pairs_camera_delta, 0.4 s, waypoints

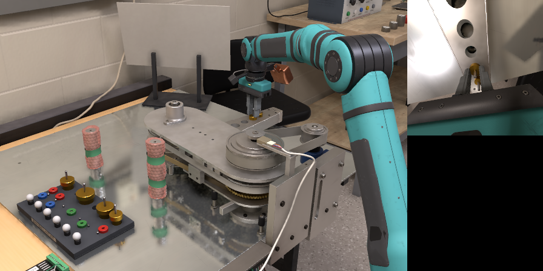R 171 -80 1625, 0 90 44, -64 -34 69, 20. Base. Camera 730, 0 -90 -45

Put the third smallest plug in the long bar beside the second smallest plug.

position x=+0 y=-36 z=-18 rotation rx=-0.1 ry=+0.0 rz=+0.1 | base forward=+1 left=+1 turn_left=+0.0
